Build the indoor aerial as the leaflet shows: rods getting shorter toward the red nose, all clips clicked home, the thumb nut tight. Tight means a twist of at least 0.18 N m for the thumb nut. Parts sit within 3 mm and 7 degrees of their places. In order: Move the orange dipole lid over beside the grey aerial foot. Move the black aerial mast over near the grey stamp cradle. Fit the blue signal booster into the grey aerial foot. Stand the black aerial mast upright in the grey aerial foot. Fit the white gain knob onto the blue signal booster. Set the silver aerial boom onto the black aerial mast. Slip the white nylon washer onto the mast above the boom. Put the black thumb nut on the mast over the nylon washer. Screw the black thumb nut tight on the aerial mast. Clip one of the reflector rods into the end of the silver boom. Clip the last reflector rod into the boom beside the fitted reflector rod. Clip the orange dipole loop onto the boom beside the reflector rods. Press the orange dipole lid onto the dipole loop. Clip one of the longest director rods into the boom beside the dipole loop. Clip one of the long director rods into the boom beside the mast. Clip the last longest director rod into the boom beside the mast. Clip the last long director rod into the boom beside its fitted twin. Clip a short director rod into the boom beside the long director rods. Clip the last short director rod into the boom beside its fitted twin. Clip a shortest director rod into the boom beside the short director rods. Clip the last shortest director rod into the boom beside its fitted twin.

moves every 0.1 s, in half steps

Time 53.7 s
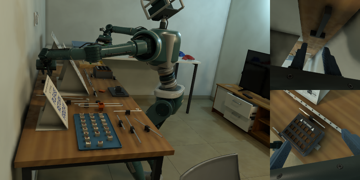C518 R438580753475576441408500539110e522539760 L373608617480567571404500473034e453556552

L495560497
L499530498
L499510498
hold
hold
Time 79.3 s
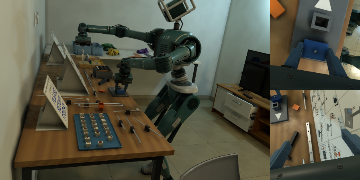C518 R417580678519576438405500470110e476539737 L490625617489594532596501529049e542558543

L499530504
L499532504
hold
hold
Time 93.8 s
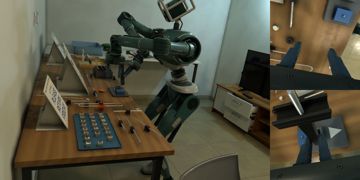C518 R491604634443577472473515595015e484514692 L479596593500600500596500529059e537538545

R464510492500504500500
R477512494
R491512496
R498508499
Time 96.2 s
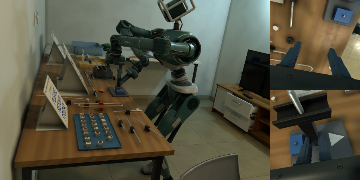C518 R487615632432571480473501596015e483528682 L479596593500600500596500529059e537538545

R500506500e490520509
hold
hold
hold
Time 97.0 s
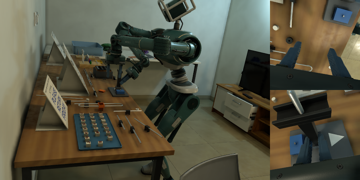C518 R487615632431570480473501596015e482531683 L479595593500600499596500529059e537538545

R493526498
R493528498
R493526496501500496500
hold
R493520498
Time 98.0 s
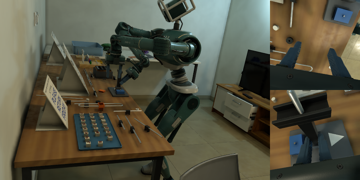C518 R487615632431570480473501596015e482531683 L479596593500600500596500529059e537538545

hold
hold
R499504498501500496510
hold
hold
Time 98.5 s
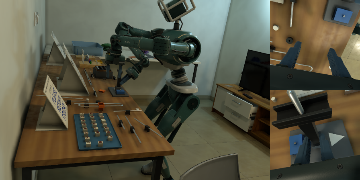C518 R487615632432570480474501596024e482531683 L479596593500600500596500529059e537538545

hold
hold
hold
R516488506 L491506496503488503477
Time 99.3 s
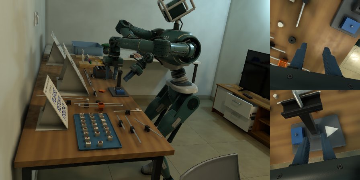C518 R495608636435574481473502596025e482526685 L474599591494600502587504549036e537540545

R492476565511500472500 L472514491507464508500
R477484569511500468500 L472516491505464509500
R475484570513502465500 L473516493505464511500
R476482567513502465500e496478628 L474516491505464511500
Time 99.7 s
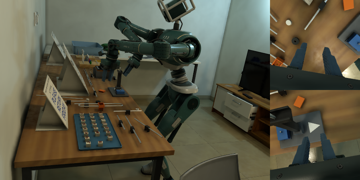C518 R493604650453587487474501596025e477521709 L469602590486599504571508570036e538542544

R478482567511500466500e507482623 L472516491505464511500
R477482569511500466500 L472516491505464509500
R477480569511500466500 L474516491507464508500
R476480567513500465500 L474516491507464510500
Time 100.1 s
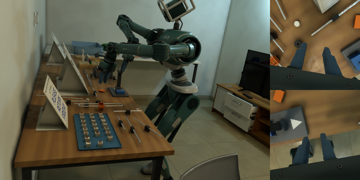C518 R488599665477597493474501596025e480519734 L463605588478597503549509587036e537545545

R477480565511500468500 L474516489505464511500
R483482557510500470500 L472516489505464509500
R486486546508500477500 L472514491505464509500e492504507
R493492525505500488500 L474516491505464511500e492506507
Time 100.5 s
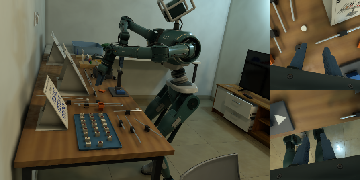C518 R484596677498600499474501596025e485521749 L457608586471596499524508597036e536547546

L474516491505464511500e492506507
R500500500502500499500 L476516488507464508500
L473514487507464510500
L474516489505464511500
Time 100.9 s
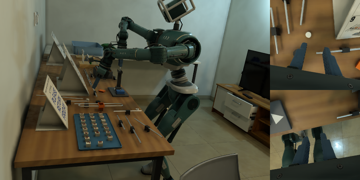C518 R484595678500600500474500596025e485522750 L453611583465594495501505600036e534549547

L474516491505464509500
L477514492505466509500
L481512491504472507500
L488506495504484505500
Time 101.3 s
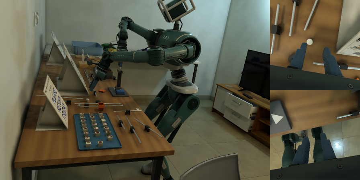C518 R484595678500600500474500596025e485522750 L447615581460591488473501596036e532552549

hold
hold
hold
L494510485
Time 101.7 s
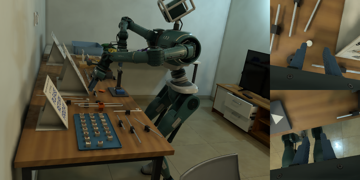C518 R484595678500600500474500596025e485522750 L447615581459591488471500596036e532552550

L488520474
L489538478
L495552489
L499554496e493520510
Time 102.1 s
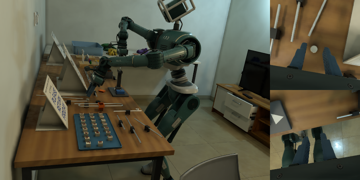C518 R484595678500600500474500596025e485522750 L445624577460591488471500596036e532556550

L500542500
L500528500
L502520499
L500510500
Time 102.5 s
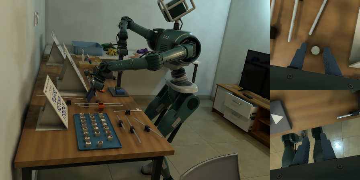C518 R484595678500600500474500596025e485521749 L445629577460591488471500596036e531558551

hold
hold
L500500500500498500464
hold
hold
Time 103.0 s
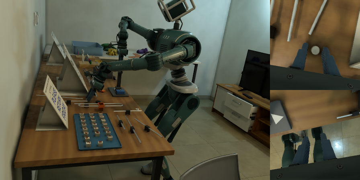C518 R484595678500600500474500596025e485521749 L445629577460591488470500596030e531559552

hold
hold
hold
hold
hold
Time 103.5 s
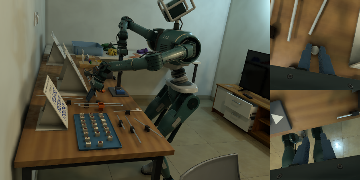C518 R484595678500600500474500596025e485521749 L445629577460591488470500596017e531559552

L501478502500502500500
L506456507500506500500
L518452520500516500500
L533466534500528500500
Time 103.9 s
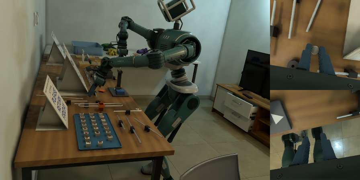C518 R484595678500600500474500596025e485521749 L446623579459591490476500597017e533556549

L539478541498536501500
L542484544500538500500e523486479
L542488544500538500500e522488481
L544488543500538500500e520492484
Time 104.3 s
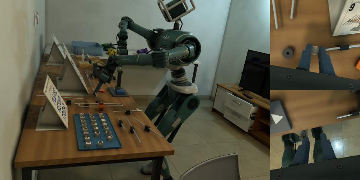C518 R484595678500600500474500596025e485521749 L456619589458591502505500600017e538553545

L545490545500538500500e517490487
L545490545500538500500
L544488543500538500500
L544488543500538500500
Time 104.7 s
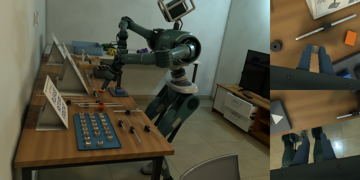C518 R484595678500600500474500596025e485521750 L465616598460591513533501594017e541551542

L544488543500536500500
L544490543500536500500
L545490545500538500500
L546490545500538500500
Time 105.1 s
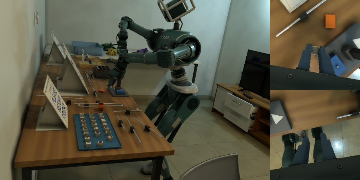C518 R484595678500600500474500596025e485521749 L475614607465591524557501582017e544550540

L556492550500534500500
L565498552502528499500e505496496
L561504545501518498500
L547506532
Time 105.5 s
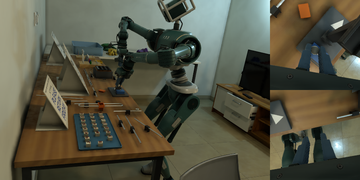C518 R484595678500600500474500596025e485521749 L487614617470591530570500571017e545550540

L527506519
L510502507500500500500
hold
hold
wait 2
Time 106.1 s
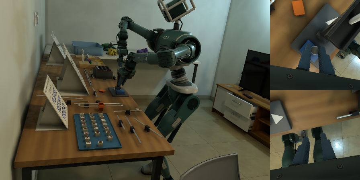C518 R484595678500600500474500596025e485521750 L489615619470591530570500571017e545551540

L498502499
hold
L498500501
hold
hold
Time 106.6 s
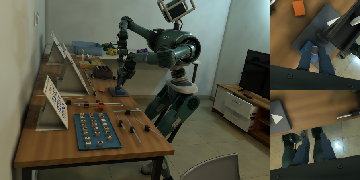C518 R484595678500600500474500596025e485521750 L489615618470591530570500571017e544551540

hold
L501508498498498501500
L504516493498496501500
L504518491498494499500
L504516491
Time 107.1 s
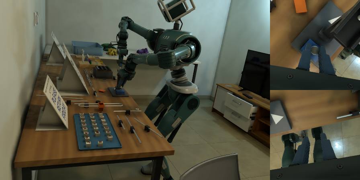C518 R484595678500600500474500596025e485521750 L489617617469591528569501573017e545552540

L502512493
L501508498
L500508500
L500508500
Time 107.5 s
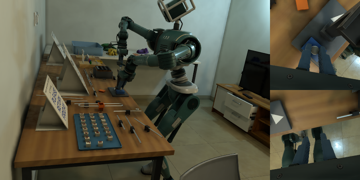C518 R484595678500600500474500596025e485521750 L490619617470591527568501573017e545553540

L498506501
L496504501500498500500
L497502503
L495500504
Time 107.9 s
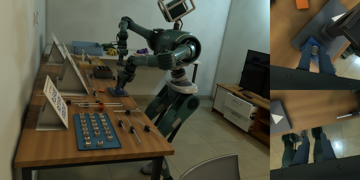C518 R484595678500600500474500596025e485521750 L490620617470592527567501574017e545553540

L497502503
L498504501
L498508501
L498510501
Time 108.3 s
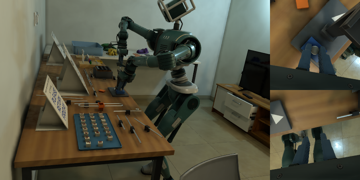C518 R484595678500600500474500596025e485521750 L490621617470591527567501574017e545554540

L498508501
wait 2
L496510501
L497514503
L497518503
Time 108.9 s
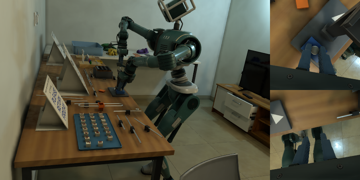C518 R484595678500600500474500596025e485521749 L490621617469591527567501574017e545554540

L495522504
L495524504
L495526504
hold
L495524504
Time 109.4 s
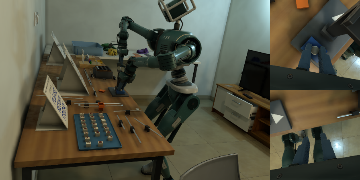C518 R485595678500600500474500596025e485521749 L490621617469591527568501574017e545554540

L495518504
L497514503
L496508501
R498500501 L496506501
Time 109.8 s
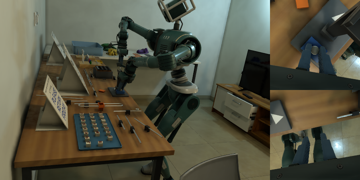C518 R484595678500600500474500596025e485521750 L490621617469591527568501574017e545554540

L496504501
hold
hold
L496504501498500501510
hold
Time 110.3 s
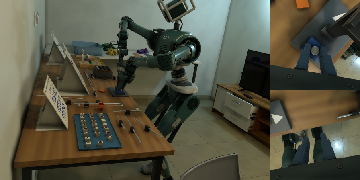C518 R484595678500600500474500596025e485521750 L490621617469591527568501574021e545554540

hold
hold
hold
hold
R481506508500488500508 L509484489
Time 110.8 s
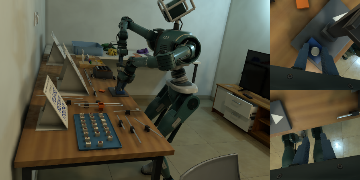C518 R484595678500600500473500596025e485521750 L489622617469591526568501574027e545554540

R465512516500474500500 L517468472
R454514522500466500500 L525458443494500495500e550464471
R450516523500464500500 L530458418488500487500e557456469
R449516523500462500500 L525450407482500480500e544454479
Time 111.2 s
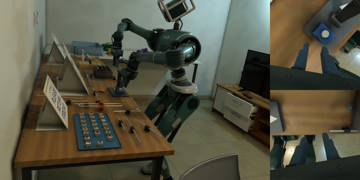C518 R474598682500600500451500587033e486525753 L495613603475594522568501574027e554548535

R449516523500462500500e502510508 L517442408478500473500e524454491
R449516523500462500500 L511436409475500470500e510454497
R449516523500462500500 L510436414475500470500
R449516523500462500500 L508446429478500475500
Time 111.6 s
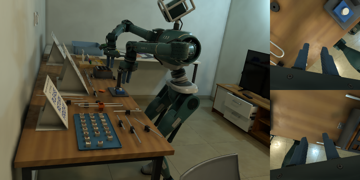C518 R463602688500600499429501570033e486528756 L498599586494600506568500574027e558539534

R448516521502462499500 L505460446484500482500
R449516523502462499500 L502480470491500490500
R449514523500462500500
R449516523500462500500
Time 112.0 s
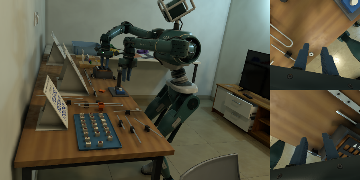C518 R453605693501600500412501548033e486531756 L498595580500600500568500574027e557536534

R448516521501462502500
R450516521501462502500
R450516523500462500500e493508492
R449516523500462500500e493506490
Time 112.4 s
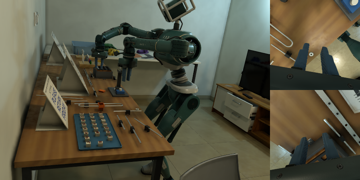C518 R442608698500600500403500523033e485533755 L498595580500600500568500574027e557536534

R448516521500462500500e492506488
R448516521500462500500
R449516523500462500500
R449514523500462500500
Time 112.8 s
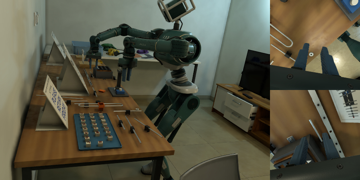C518 R431612703500600500400500495033e483536752 L498595580500600500568500574027e557536534

R450516523500462500500
R454514520500466500500
R461512516500472500500
R478506509500482500500
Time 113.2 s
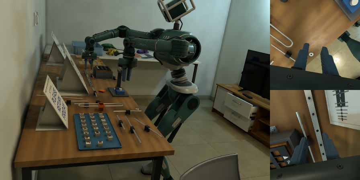C518 R422614707501600500404501473033e480539748 L498595580500600500568500574027e557536534

R491502505
hold
hold
R498514501501504502500
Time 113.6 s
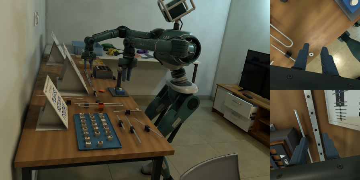C518 R422615707500600500404500472033e480540748 L498595580500600500568500574027e557536534

R494530502
R496546501500504500500
R498550501
R500546500e497518490
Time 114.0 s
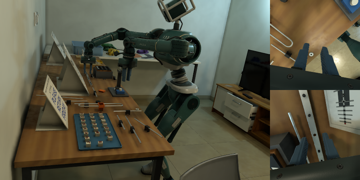C518 R421624707500600500403500474033e479544746 L498595580500600500568500574027e557536534

R500536500e495510491
R500524500
R502516499
R500510500
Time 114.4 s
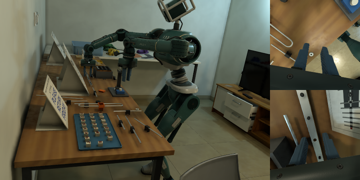C518 R421629707500600500403500474033e479546745 L498595580500600500568500574027e557536534

hold
hold
R500500500
R500500500500500500467
hold
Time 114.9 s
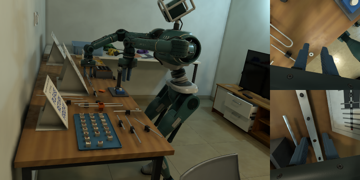C518 R421629707500600500403500474027e479546745 L498595580500600500568500574027e557536534

hold
hold
hold
hold
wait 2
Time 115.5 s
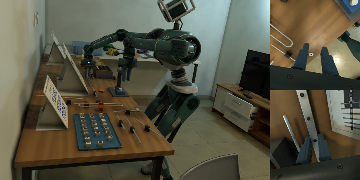C518 R421629707500600500403500474014e479546745 L498595580500600500568500574027e557536534

R501478498 L508500477
R506456492 L515500450
R525440470 L524500420
R542440446 L530500402498500501500
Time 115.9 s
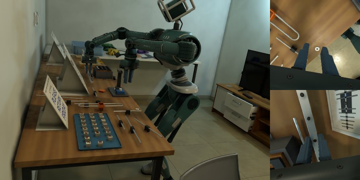C518 R424620703500600500403500474014e479543746 L502595569500600501568500574027e565538532

R554448430500498500500e501464496 L531502393e578508483
R559456422e498466486 L530502397e568508489
R562460419e493470477 L526500417e553506495
R561460417e495472474 L520500440
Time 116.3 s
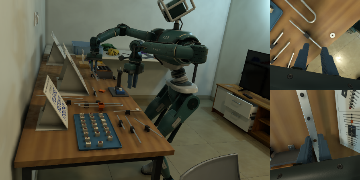C518 R436611686500600500404500473014e479536744 L508596549500600501568500574027e579540529

R560460420500498500500 L509500468
R560460420 L503500489
R560460420
R562460419e492472452
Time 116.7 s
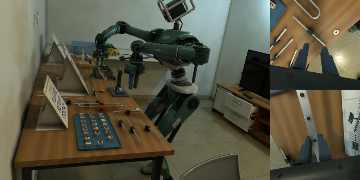C518 R449602669500600500404500473014e477531737 L509596547500600500568500574027e582540529

R562460419500498500500e494468445
R560460420
R560460420
R560460420
